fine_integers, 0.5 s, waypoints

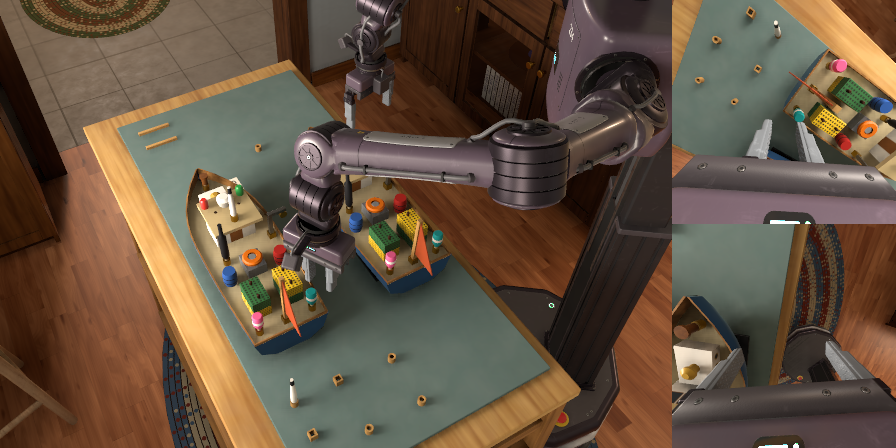R 501 -147 133, 0 0 -100, -60 -80 0, 110. L 522 401 205, 0 0 -100, 92 -38 0, 32. Base. Camera 382 1089 1135, 11 -66 -75, -99 -15 -1
50062,-14707,13286,-29751,10015,47,11000,52249,40060,20495,26100,17420,-37,3182,0,0,0

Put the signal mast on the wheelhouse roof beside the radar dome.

50066,-14720,13270,-29758,10016,52,11000,55350,54413,13285,26121,17442,44,3182,2,-23,1
